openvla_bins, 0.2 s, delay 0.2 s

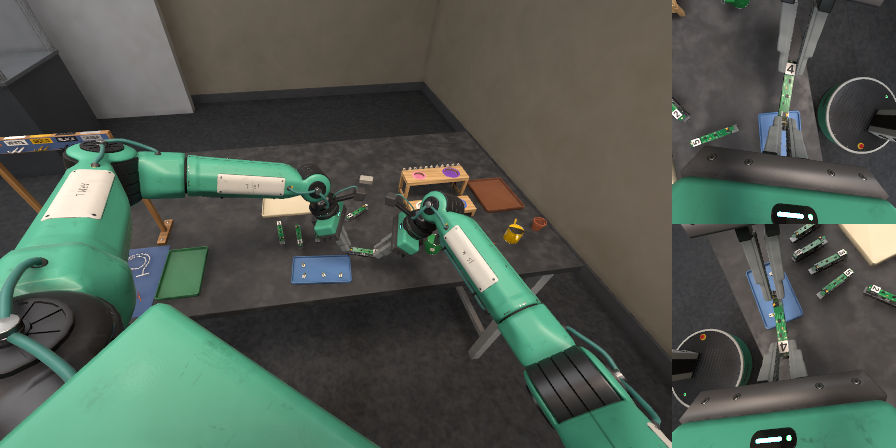R 113 70 792, -56 49 66, 19 -70 69, 14. L 25 55 798, 38 71 60, -20 69 -69, 8. Camera 725, 0 -70 -72

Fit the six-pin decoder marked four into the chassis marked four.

128 128 128 128 128 128 0 131 129 127 128 128 128 0
